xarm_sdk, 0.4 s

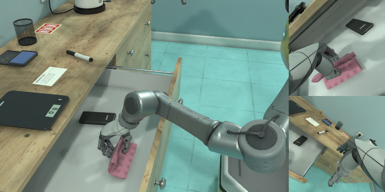R 584 -80 397, 0 0 -100, 100 0 0, 104, tips 9 -10 133, 25 112 135, 7 113 135, -11 113 131. L 659 418 40, -12 0 -99, -99 0 12, 27, tips 16 -32 132, 25 -75 135, 7 -75 135, -10 -76 132. Camera 407 1108 767, 19 -80 -57, -97 -22 -1
right.set_servo_cartesian([584.4, -79.9, 396.7, -179.9, 0.1, 90.0])
right.set_gripper_position(850)
right.move_thumb(8.8, -10.0, 133.1)
right.move_index(24.9, 112.2, 134.9)
right.move_middle(6.5, 112.7, 135.3)
right.move_ring(-11.4, 113.1, 131.3)
left.set_servo_cartesian([659.5, 418.3, 40.0, 172.9, 0.2, -90.1])
left.set_gripper_position(222)
left.move_thumb(15.6, -31.8, 132.5)
left.move_index(24.7, -75.0, 134.9)
left.move_middle(6.8, -75.1, 134.9)
left.move_ring(-10.4, -75.7, 132.0)

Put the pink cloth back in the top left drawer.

right.set_servo_cartesian([584.9, -79.5, 396.2, -179.9, 0.1, 90.0])
left.set_servo_cartesian([649.3, 418.5, 27.0, 173.8, 0.0, -90.1])
left.set_gripper_position(344)
left.move_thumb(13.8, -20.5, 133.1)
left.move_index(24.3, -82.7, 135.1)
left.move_middle(6.8, -83.2, 135.0)
left.move_ring(-10.9, -83.4, 131.0)
